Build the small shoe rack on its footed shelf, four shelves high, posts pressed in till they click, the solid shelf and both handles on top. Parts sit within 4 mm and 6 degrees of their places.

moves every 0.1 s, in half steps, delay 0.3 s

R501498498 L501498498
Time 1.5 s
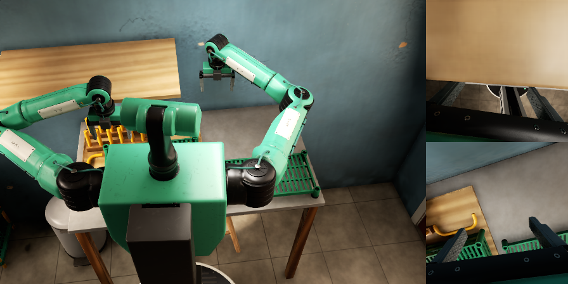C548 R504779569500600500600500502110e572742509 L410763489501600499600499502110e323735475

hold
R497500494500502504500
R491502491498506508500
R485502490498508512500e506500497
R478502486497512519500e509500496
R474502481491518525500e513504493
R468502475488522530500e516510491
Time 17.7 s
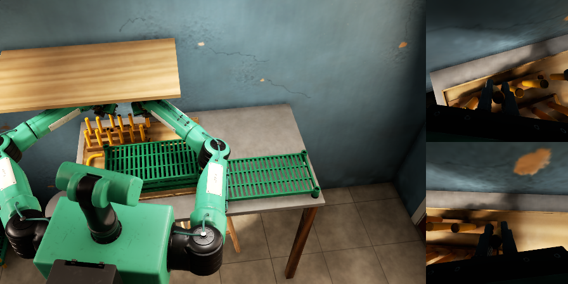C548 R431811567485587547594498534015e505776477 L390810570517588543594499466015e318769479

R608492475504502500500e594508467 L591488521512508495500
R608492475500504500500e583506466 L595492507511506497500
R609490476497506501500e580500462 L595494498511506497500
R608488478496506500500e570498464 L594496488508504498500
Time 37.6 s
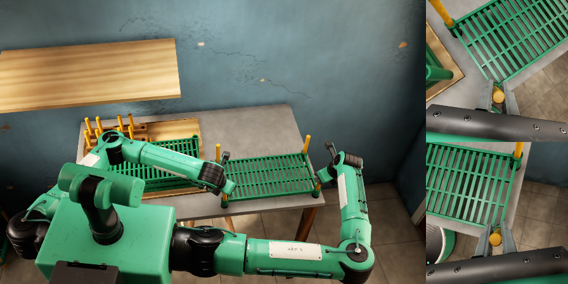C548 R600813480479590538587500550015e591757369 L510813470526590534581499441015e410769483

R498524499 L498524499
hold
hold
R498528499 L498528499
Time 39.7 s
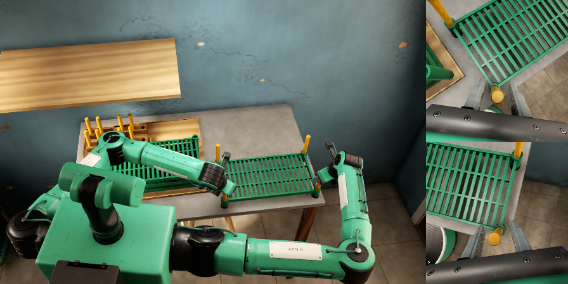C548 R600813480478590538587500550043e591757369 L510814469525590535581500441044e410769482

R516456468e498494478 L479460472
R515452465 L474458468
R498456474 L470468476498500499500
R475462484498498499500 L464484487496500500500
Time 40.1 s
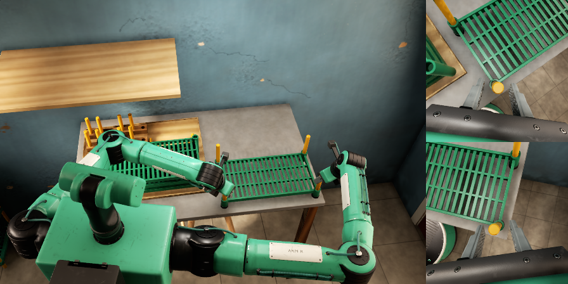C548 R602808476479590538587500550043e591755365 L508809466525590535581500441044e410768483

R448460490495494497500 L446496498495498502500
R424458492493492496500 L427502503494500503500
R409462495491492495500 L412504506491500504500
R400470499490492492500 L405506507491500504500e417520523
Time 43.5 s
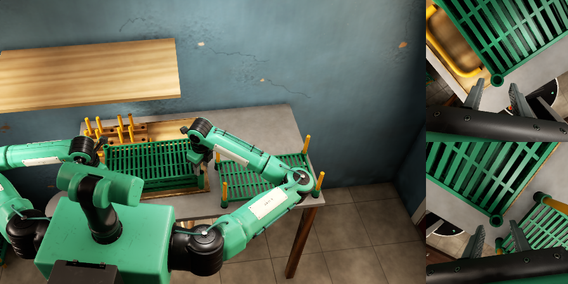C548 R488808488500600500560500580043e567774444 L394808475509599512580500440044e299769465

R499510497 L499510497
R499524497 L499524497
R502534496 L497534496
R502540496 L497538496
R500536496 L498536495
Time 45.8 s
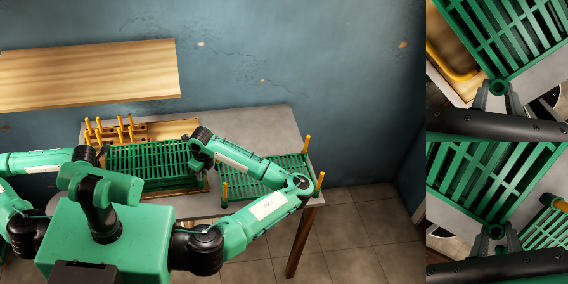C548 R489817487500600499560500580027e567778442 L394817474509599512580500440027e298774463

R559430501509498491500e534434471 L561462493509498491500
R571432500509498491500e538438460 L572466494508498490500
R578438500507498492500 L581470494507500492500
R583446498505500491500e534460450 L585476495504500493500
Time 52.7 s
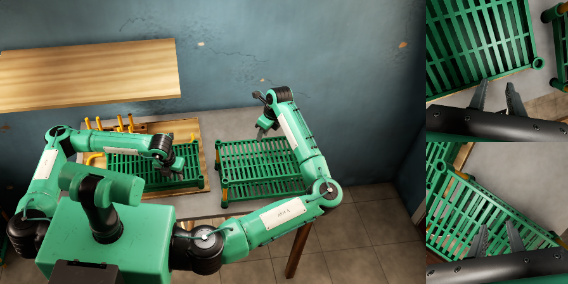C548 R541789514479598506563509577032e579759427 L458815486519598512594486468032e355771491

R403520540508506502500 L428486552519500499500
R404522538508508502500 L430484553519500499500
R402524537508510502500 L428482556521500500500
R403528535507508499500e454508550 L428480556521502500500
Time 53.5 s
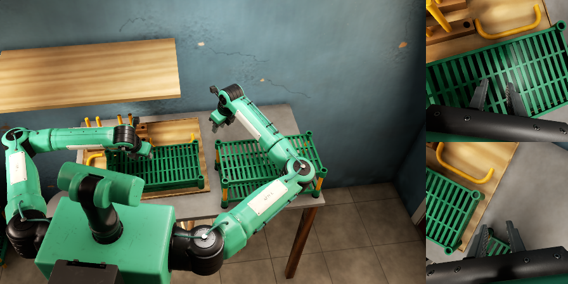C548 R499799533479596518571502571032e562763451 L427809511521590538594493465032e323766482

R407530528508510498500e435510547 L432478554518498501500
R403530526508510498500e432510545 L431480555516498500500
R405526527507510499500e425510545 L432482556513498501500
R402526528507510499500e419514542 L431484555511496501500
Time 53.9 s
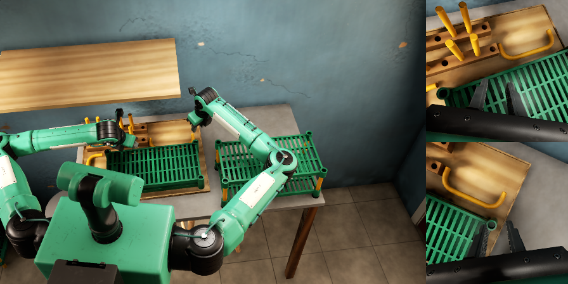C548 R481805540481595524575498566032e552766458 L414806522521584549593497464032e313765476

R400520527509508500500e416508540 L431486555508492502500
R400516527508508502500 L431490555504488502500
R402504528507506504500 L434496553497486501500
R400496527506504506500 L435502551490482501500
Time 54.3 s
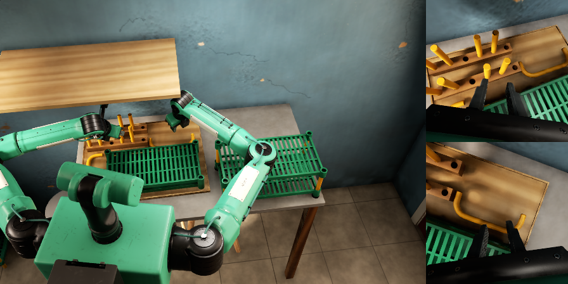C548 R457812548485594531581494559032e532768470 L397802536519579559594502467032e301764467

R399486526503502506500 L441508545485480503500
R401478525502502508500e404488520 L452510537481480501500
R410470523504500509500 L463510530481482501500
R419466522504498509500 L472508521484484500500
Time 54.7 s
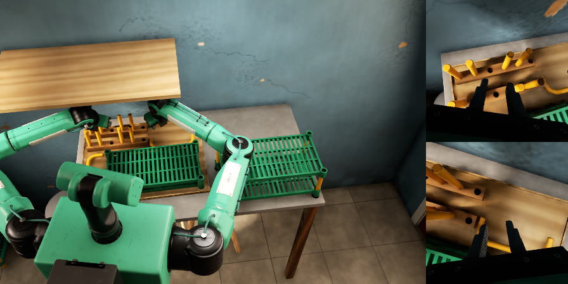C548 R435813554484592535583494555032e512769477 L382802548511582557598501478032e300763466

R437470515502498508500 L482506513487486502500
R456478510501500507500 L486504508492490502500
R479486505500500504500 L495502504
L500498500
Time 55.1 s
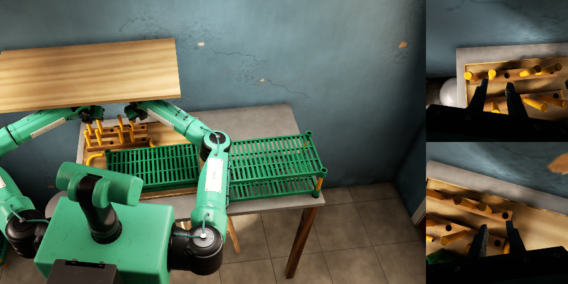C548 R417808560479591536583497555032e499766479 L375805554506588547599499489032e302763468

L501498498500500500500
hold
hold
hold
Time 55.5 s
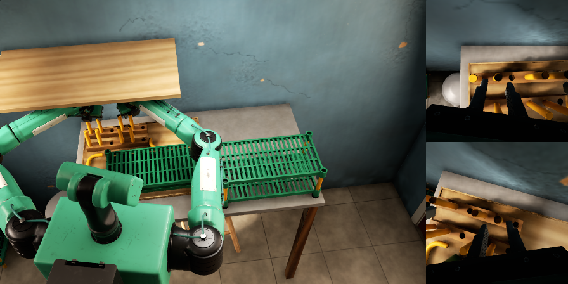C548 R411806562476590536583500556032e493765479 L373806555503590544600500494032e303763469

L504496497
hold
R505498496 L504496497
hold
hold
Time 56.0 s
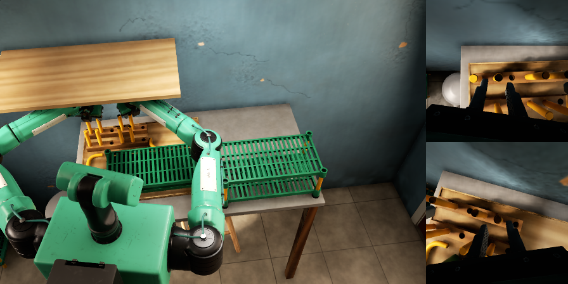C548 R411806562476590536583500556032e493765479 L373806555503590544600500494032e303763469

hold
R497514505 L502514505
R493532512 L502532513
R490546518 L503546520
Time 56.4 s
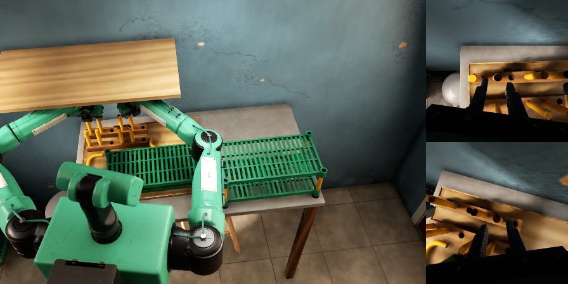C548 R412806561476590536583500556032e493765479 L373806555503590544600500494032e304762469

R488550518 L503548524
R490546515 L503544520
R493534512 L504534514
R499518506 L503518506
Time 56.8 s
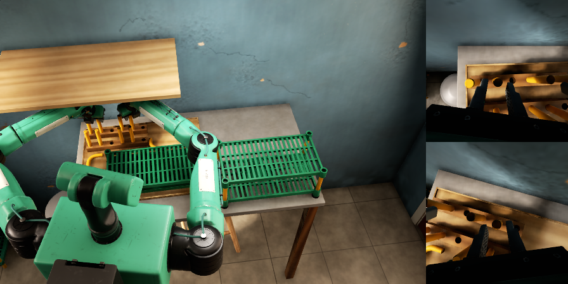C548 R410814565476590536583500556032e487770479 L373814559503590543600500494032e306766471

hold
hold
L501496498
hold
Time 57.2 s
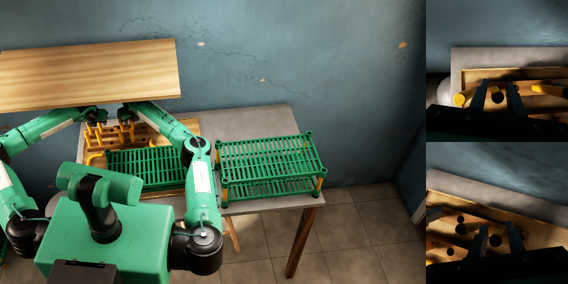C548 R408820568476590536583500556032e483772478 L374820562503590543600500494032e308768472

hold
R502498496500500500468 L502498496500500500468
hold
hold
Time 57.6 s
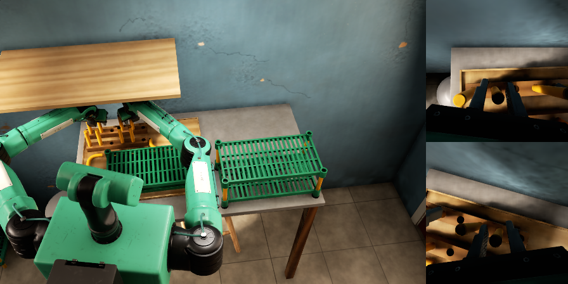C548 R408820568476590536583500556032e483772478 L374820562503590544600500494032e308768472

hold
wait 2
R501486498 L501486498
R501466498e493478501 L501466498
R506454494503500499500 L503450495503500499500
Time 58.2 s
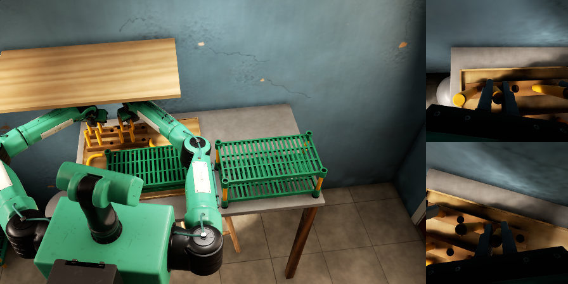C548 R408820568476590536583500556015e483772478 L374820562503590543600500494015e307769472

R512458491 L502446488510500499500
R529468484506500497500 L504444480518500496500
R550478471513500493500 L511442472526500494500
R574486461517500494500 L523444467532500492500
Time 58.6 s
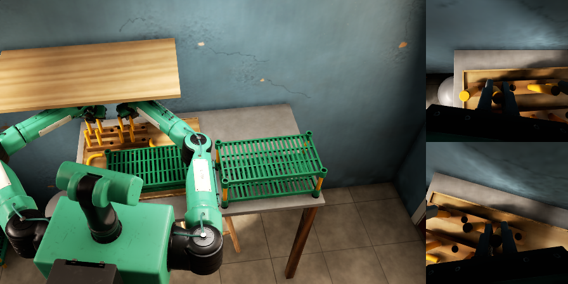C548 R409813567477590537583499555015e486768479 L374812561504589546600499494015e306765471

R592490457517498494500e618496490 L536444463534502492500
R601490458516498493500 L553448465536504493500
R606490458514498492500 L572454469536506493500
R607490463510498494500 L591462472532508495500
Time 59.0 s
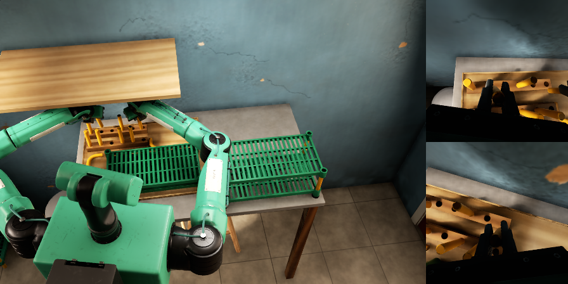C548 R423810560481586548583488555015e508767478 L378800555508576565600495493015e299764465

R610488467507498495500 L605470480527508497500
R608484470506498497500e593492460 L610482488522506498500
R608482475e591486455 L612492491519506499500
R608480478501498498500 L611496493513508501500e583510553
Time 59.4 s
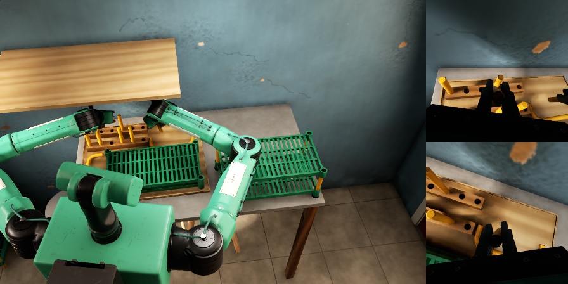C548 R443808552484582554581480555015e527767473 L393792550513559579599494488015e301766467

R607478479500498500500 L610500495510508503500
R606476481499498502500 L609500496510506503500
R608478482497498501500 L610504499508506502500
R607476484497498501500 L609504501505506503500
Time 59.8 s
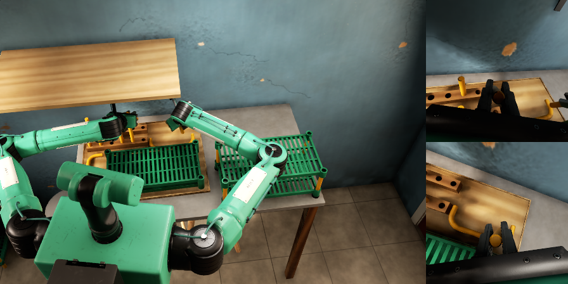C548 R466804547484581556580477555015e547764462 L417791549517550585598495483015e316769478

R604476485496498503500 L608506498504506505500
R604474486495498502500 L608506498503506504500
R605472487495498502500 L607508500501506503500
R604472489494498503500e538490452 L606506499500506504500
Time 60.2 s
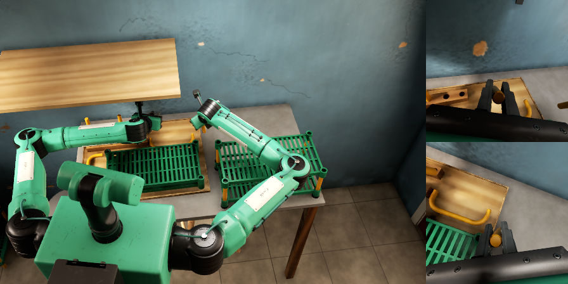C548 R493799542482582554580480557015e566763446 L444792549520546586598499478015e342770489

R604472489494498503500e534486455 L607506497500508504500
R604472489492498502500 L605506496497506505500e600472505
R604472489492498502500 L606506495495506504500e607462500
R604470489492498502500 L606498490493506505500
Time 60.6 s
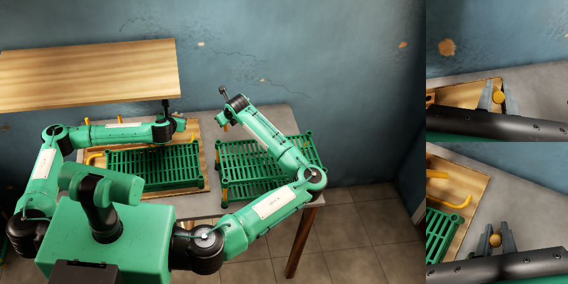C548 R516793540479584550579485559015e575761434 L469795549523547585596502473015e365771492

R604472489492500502500 L604502485490504506500
R602470490494500503500 L597492478485504506500
R603472488492500502500 L587484466480502507500
R604472485492502502500 L569474454476500507500
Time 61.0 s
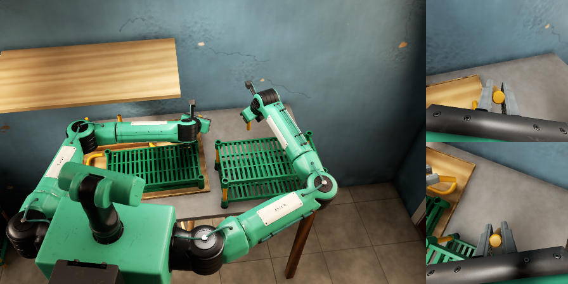C548 R540787538476586545578490561015e580759427 L492796548523553582595505470015e388764490

R603474484492504502500 L545466443471498507500
R603474484494506503500e501486498 L520458435468496508500e543478480
R604476482493508501500 L498450428467494507500e528476486
R601478478494510499500 L485450428465494506500e518474492
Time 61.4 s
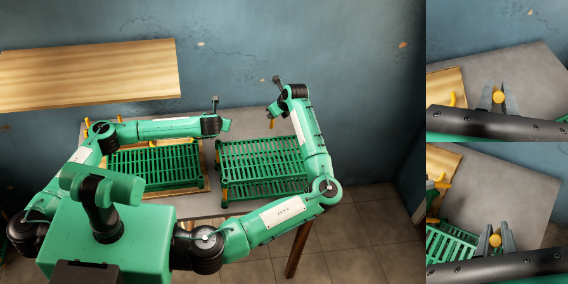C548 R560783535474588540579495561015e581758424 L508793540521566572595505468015e403760486

R594482474496512500500 L477450430465494506500e510476494
R581484474496514498500 L475456438470494504500
R560490478496512498500 L478468453479494505500
R535492487498508499500 L483478472486496504500
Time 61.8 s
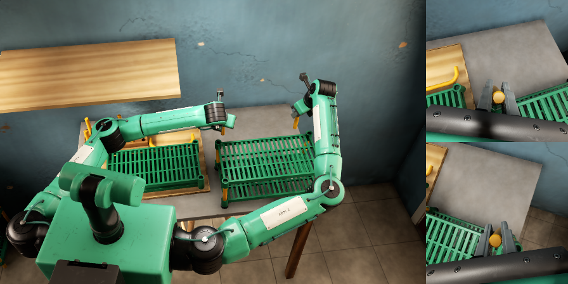C548 R583778531475589537583500556015e582755423 L508782525516583554595502470015e409755484

R513496493 L491490488
R502496496501502498500
hold
hold
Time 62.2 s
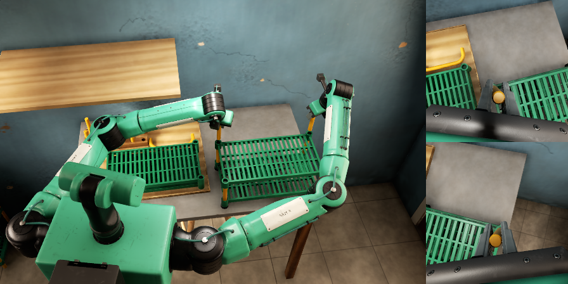C548 R595777527478590538587501550015e583754421 L504776516512590542596500472015e409751483

hold
R496498498
R492496498 L495498497
L494498499
L494498499
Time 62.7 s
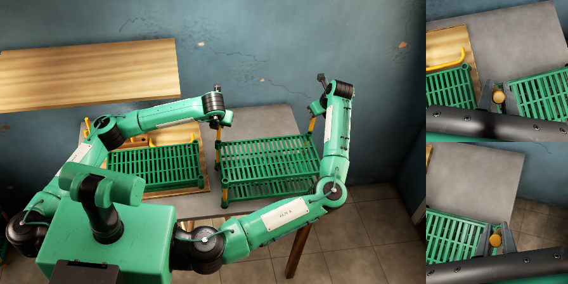C548 R595777527478590538587500550015e583754420 L504776517512590542596500472015e409751483

hold
hold
R497506496 L499506493
R498514495 L500512491
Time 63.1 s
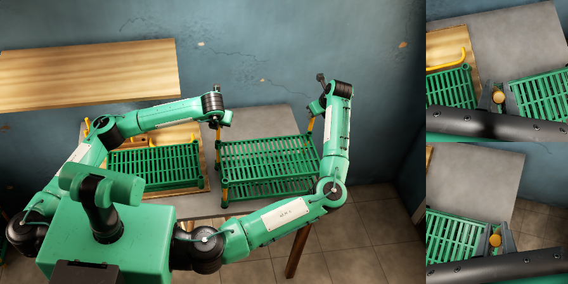C548 R594776527478590538587500550015e583754420 L503776517512590542596500472015e408751484

R500518496 L501518494
R499522497 L499522497
R496526498 L496526498
R496526498 L496526500
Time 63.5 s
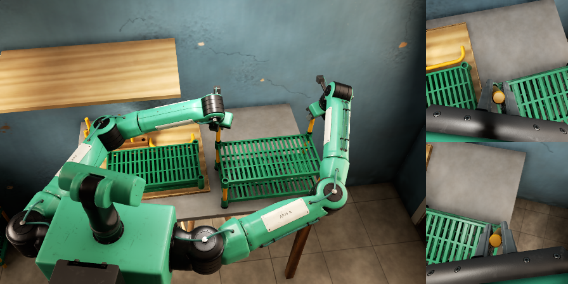C548 R594779527478590538587500550015e583755419 L504779516512590542596500472015e408752484

R496516498 L497524496498500499500
L499508497
hold
hold
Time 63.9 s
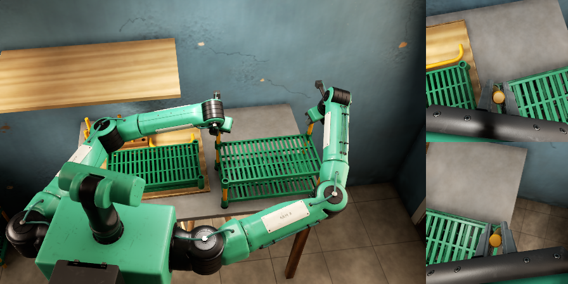C548 R594784527478590538587500550015e584757418 L504784516512590542596500473015e408755484

R498516499 L499514497
R498526499 L499526497
L499528497
R500526500
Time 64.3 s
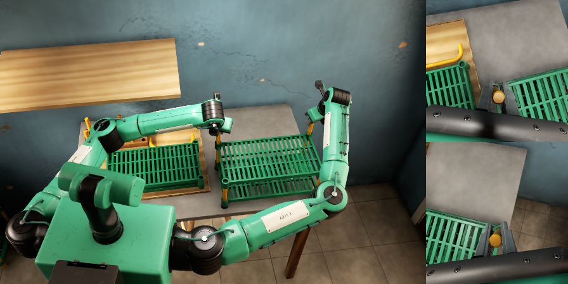C548 R594784527479590539587499550015e584757418 L504784516512590542596500473015e408755484

hold
hold
R500512500497500501517 L501514498497500501517
R500500500 L501502498
R498496499 L499490502500500500500e505504498
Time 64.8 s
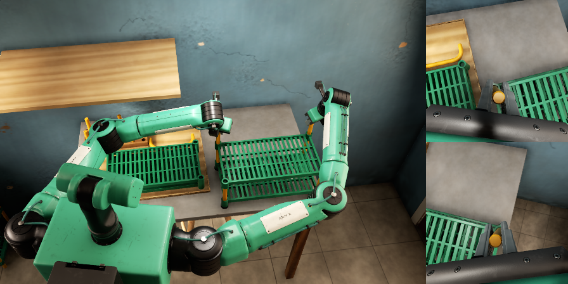C548 R594784526479590539587499550015e584757419 L504784516513590543596499473015e408755484

R494480494 L494480494e505498498
R498472483e501490494 L491480484
R509464475e503486490 L491474479
R517458468e504484484 L492468473
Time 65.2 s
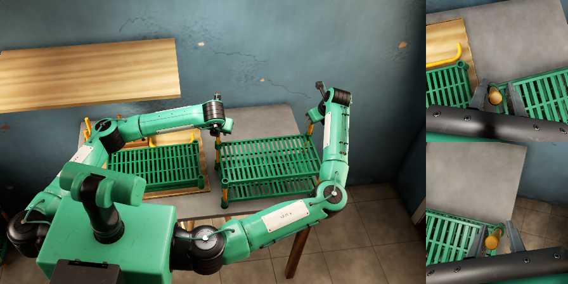C548 R595785527478590537587500550032e584757419 L504785516512590542596500473032e408756484

R515456465 L490464469e496468500
R498466467 L489468471e491460500
R476480469501498498500 L490476476e494472499
R452492467504498497500 L493498480496498500500
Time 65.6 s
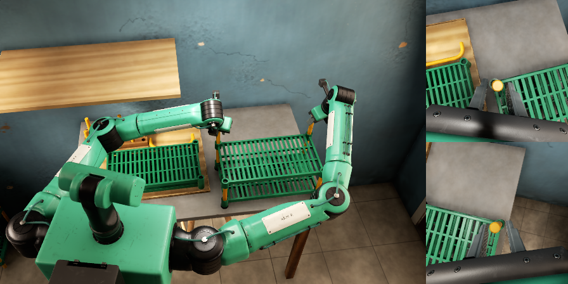C548 R597777522478590538587500550032e585754414 L503779511512590542596500473032e406751484

R434498459504500497500 L494518483492498498500
R417502452504498497500 L488536484490496497500
R407502453504498497500 L480548487489496496500
R400504454504498497500 L469558490487494495500
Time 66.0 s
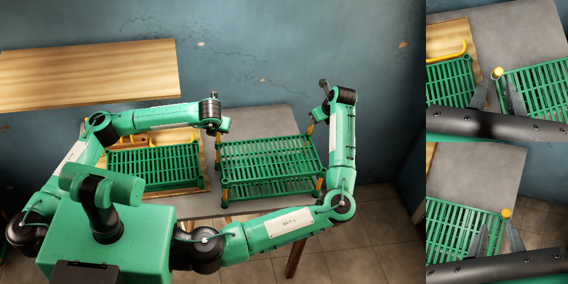C548 R590774515479590539587498550032e588755405 L501776507512591540596499473032e405749485

R400506458504498497500 L456562492489494496500
R398508462e502504488 L446558495491494495500e450554516
R396510465503496499500e501498487 L437552502493494496500
R396514470504496497500 L430542507496496498500
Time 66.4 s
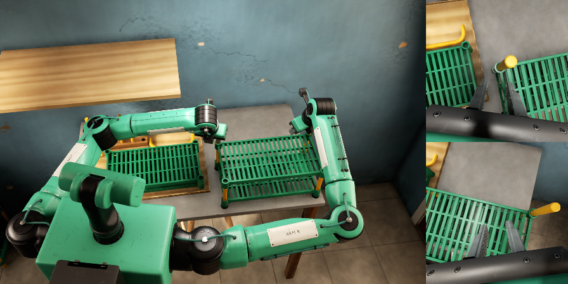C548 R571775505482589542586494551032e591757395 L496787505513593533597494477032e398758488

R396514472 L426534509498496499500
R393516478503498499500 L424526513500496500500
R394518485503496499500 L421522516502496501500
R395520492 L421518516502496501500
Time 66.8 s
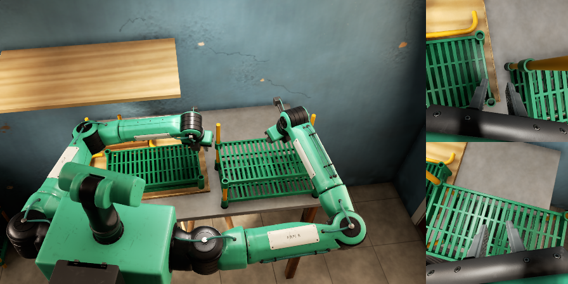C548 R552778499483588543585491552032e591756393 L485797505514594530598491481032e387765491

R392522497502498501500 L420516517504496500500e425520500
R395524504503498499500 L421514518504496500500e427520496
R395526508503496499500 L420512517504496502500e426516493
R395526513502496501500 L419508519504496502500
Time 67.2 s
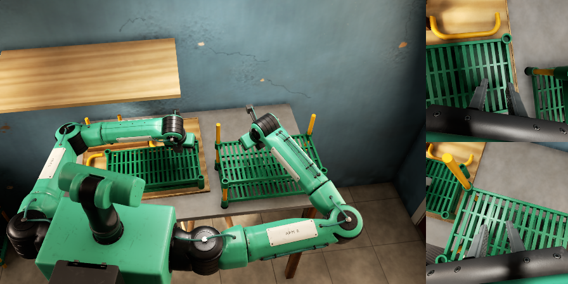C548 R526783496483588544584490553032e589757402 L466803509513594532598492484032e366770492

R395528517e465502588 L418508521504496502500
R396528523502496501500 L418508521506498501500
R399528526502496501500 L419506519506498501500
R401528530501496503500 L420504520504498502500
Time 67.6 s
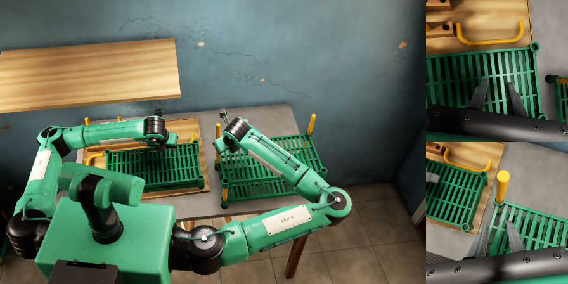C548 R504789499482587545583489555032e583758420 L449806514511593536599493487032e350772490

R402528533 L422502521504498502500
R404526534502496501500e437510582 L419502522504496502500
R402526537502494501500e429510579 L418502521504496502500
R403524540499494502500e427514574 L419500522504496502500
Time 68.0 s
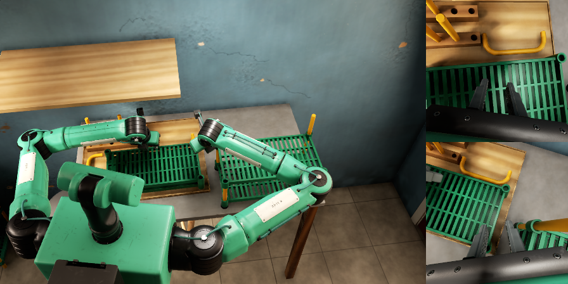C548 R482795506480587545582490557032e571760440 L431808519510591540599494488032e334772486

R404524541499494502500e423514569 L421498523504498502500
R407522544499494502500 L421498523504498502500e443512466
R408516547498494504500 L421496523e450514466
R408512547496492503500 L420496524501498503500
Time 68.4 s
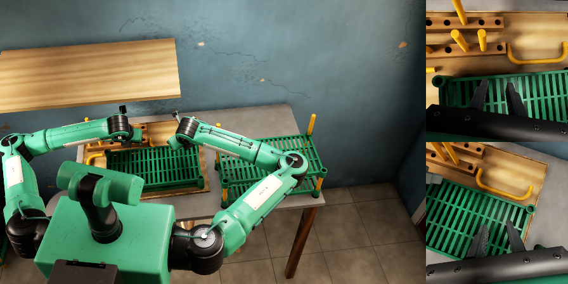C548 R461802515477587544580491560032e555762456 L414808524508590542599496490032e319772479

R409512548496490503500 L422494525501496503500
R412506552495488502500 L423492524501496503500
R413502555495488502500 L426492523
R418496553495488502500 L434492521499498502500
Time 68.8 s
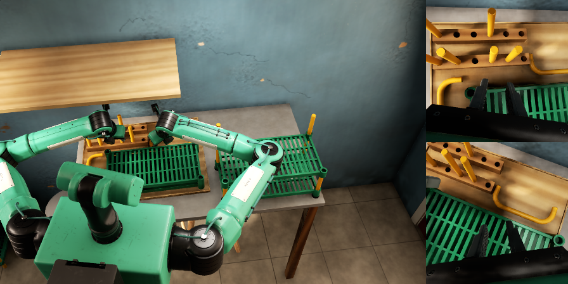C548 R441806526474588540576493564032e537765468 L396808529506590544600498492032e308773472

R428494547494488503500 L445492517
R445492538495490502500e429496518 L458492513501498503500
R462492527497492501500e449494510 L472494510
R483492514499496502500e472500505 L486496504499500502500
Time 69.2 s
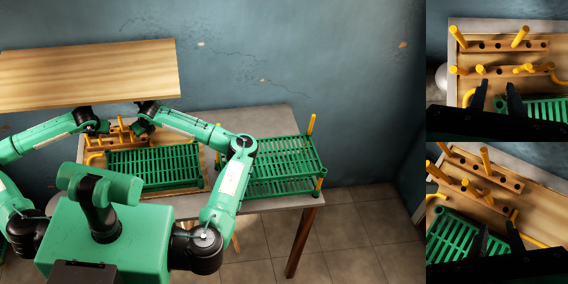C548 R422806538470590533570497571032e517766476 L381806535504590544600499494032e299771465

Re493502501
hold
hold
R501498498
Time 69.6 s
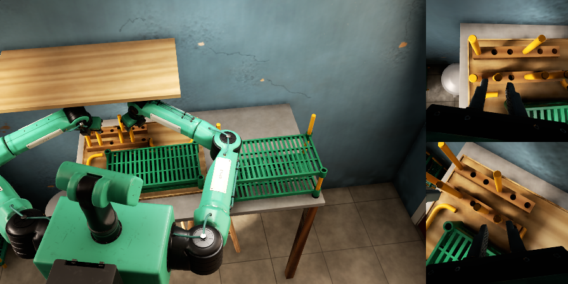C548 R414806543468590529567500575032e510765477 L375806537503590543600500494032e298770463

hold
L504496497
L506496497
hold
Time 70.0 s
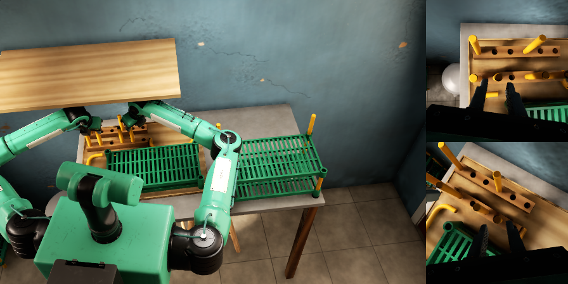C548 R415806543468590529567500574032e510764477 L375806537503590543600500494032e298770463

hold
hold
R496514503 L502514505
R491532509 L501532514
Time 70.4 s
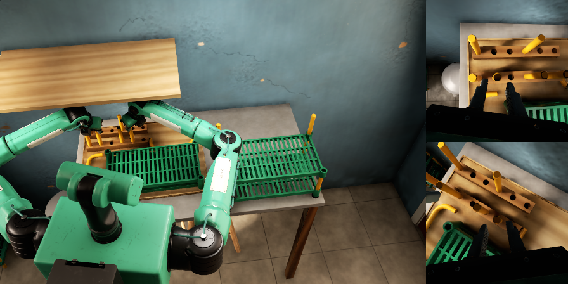C548 R415806543468590529567500574032e510764477 L376806537503590543600500494032e298770464

R483548514 L503546520
R482550515 L504550523
R484546512 L503544520
R491534509 L501534514
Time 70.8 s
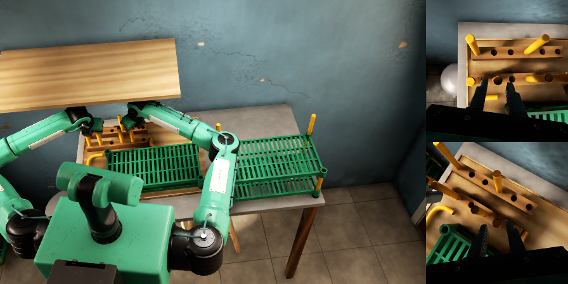C548 R412812546468590529567500574032e507768478 L376812540503590543600500494032e299773464

R495518504 L503518506
R498504499
hold
hold
